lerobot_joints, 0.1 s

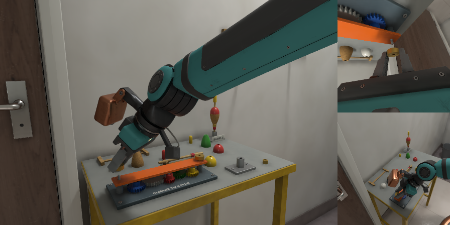R joints -46 -14 127 30 34 -45, 399 441 84, 20 61 -77, -95 32 0, 27. Camera -78 287 289, 98 7 -17, 6 -100 -2
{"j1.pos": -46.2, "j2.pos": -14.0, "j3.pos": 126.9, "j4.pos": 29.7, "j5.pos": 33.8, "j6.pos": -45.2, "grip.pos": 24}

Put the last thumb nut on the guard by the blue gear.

{"j1.pos": -46.2, "j2.pos": -14.1, "j3.pos": 127.1, "j4.pos": 30.2, "j5.pos": 33.9, "j6.pos": -46.0, "grip.pos": 1}
